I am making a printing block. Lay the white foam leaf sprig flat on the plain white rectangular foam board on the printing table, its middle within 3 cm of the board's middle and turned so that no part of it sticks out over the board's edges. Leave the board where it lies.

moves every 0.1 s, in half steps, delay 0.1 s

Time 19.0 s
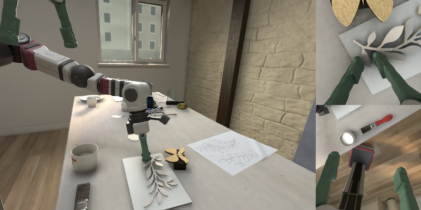C516 R447497333500600500463500407100e391462323 L494583374519598489514486402020e431521408

L500496500
L498490501
L497476503500500500540
L497462503
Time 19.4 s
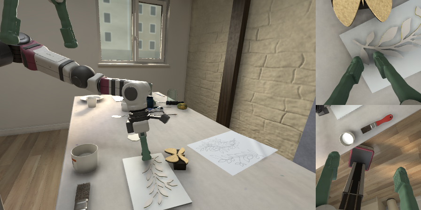C516 R447497333500600500463500407100e391462323 L493580374519598489514486402020e430522410

L494448502500500500540
L492438503500500500540
L492440503498500501540
L495448504500500500540
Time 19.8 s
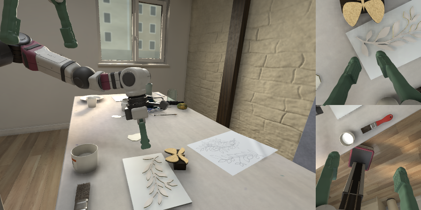C516 R447497333500600500463500407100e391462323 L492569375519598489514486402034e431522412

L497464503500500500540
L498484501500500500540
L500498500500500500540
L499500498500500500535
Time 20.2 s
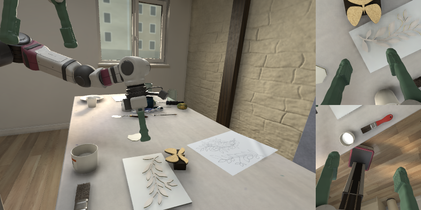C516 R447497333500600500463500407100e391462323 L492563375519597489514486402070e431521413

hold
hold
hold
hold
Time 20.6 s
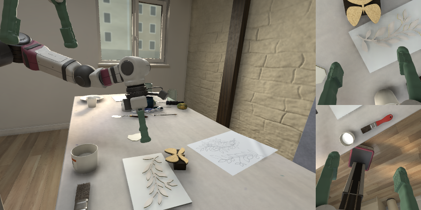C516 R447497333500600500463500407100e391462323 L492563375519597489514486402100e431521413

hold
hold
hold
hold
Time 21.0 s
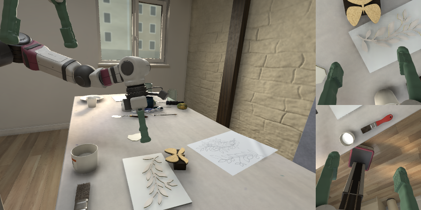C516 R447497333500600500463500407100e391462323 L492563375519597489514486402100e431521413

hold
hold
hold
hold
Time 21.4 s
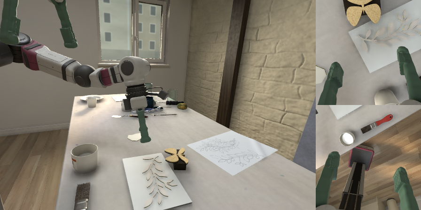C516 R447497333500600500463500407100e391462323 L492563375519597489514486402100e431521413

done
